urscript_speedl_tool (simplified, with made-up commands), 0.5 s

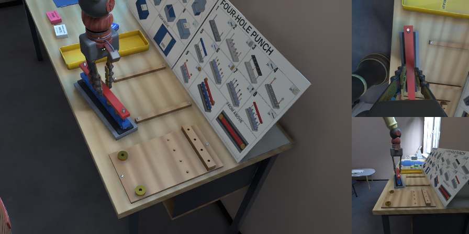R -143 775 776, 0 100 0, 80 0 60, 23. Camera 869, 7 76 65, 100 -9 0

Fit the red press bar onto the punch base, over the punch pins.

speedl(in_tool([-0.001, 0.000, 0.000, 0.00, 0.00, 0.00]), a=5)
rq_move(188)
